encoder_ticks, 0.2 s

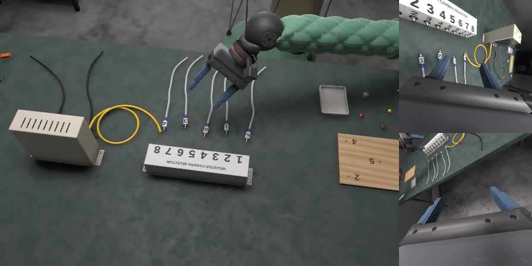R joints 34 31 -24 138 -117 86 27, 595 -56 212, 38 69 -61, 71 -64 -29, 110. L joints 7 73 -1 115 -122 58 76, 744 575 140, 73 -5 -68, 49 -65 58, 70. Torso joints 617. Camera 1039 1067 901, -25 -45 -86, -85 52 -3
2437,2405,1770,3621,721,3031,2359,110,2125,2875,2031,3360,662,2704,2918,70,617

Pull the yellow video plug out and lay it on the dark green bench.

2437,2405,1771,3621,722,3031,2359,110,2238,2806,1969,3335,638,2799,2886,70,616
